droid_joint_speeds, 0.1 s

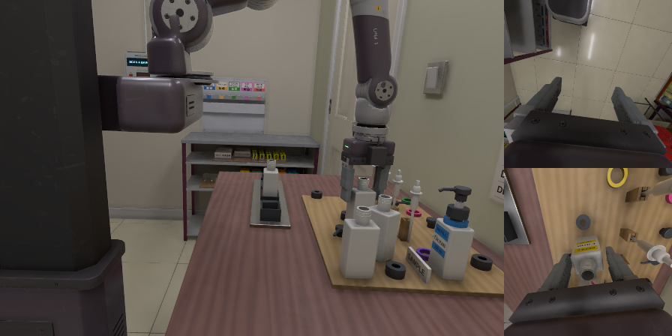R joints 85 60 -7 114 0 13 87, 92 -569 90, 0 0 -100, 13 -99 0, 65. L joints 9 26 6 107 0 40 -9, 442 245 273, 0 0 -100, 0 100 0, 94. Torso joints 841. Base. Camera -554 -312 310, 97 -2 -25, -1 -100 4

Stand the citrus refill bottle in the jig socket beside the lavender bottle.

[0.00, 0.02, -0.01, -0.03, -0.02, 0.03, -0.03, 0.31, -0.01, 0.00, 0.00, 0.00, 0.00, 0.00, 0.01, 0.00, -0.001, 0.000, 0.000, 0.00]
